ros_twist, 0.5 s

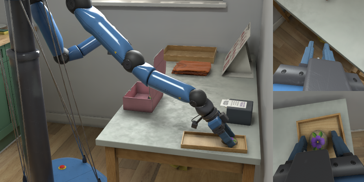R 348 -874 783, 39 -50 -78, -79 -62 0, 65. L 593 47 886, 54 -26 -80, -43 -90 0, 26. Base. Camera -790 -1663 1530, 59 72 -37, 77 -64 -3

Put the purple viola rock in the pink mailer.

right_twist: {linear: {x: 0.001, y: -0.001, z: 0.000}, angular: {x: -0.01, y: 0.02, z: 0.00}}
right_gripper: {position: 0.039}
left_twist: {linear: {x: 0.000, y: 0.000, z: 0.000}, angular: {x: 0.00, y: 0.00, z: 0.00}}
left_gripper: {position: 0.026}
cmd_vel: {linear: {x: 0.000, y: 0.000}, angular: {z: 0.000}}
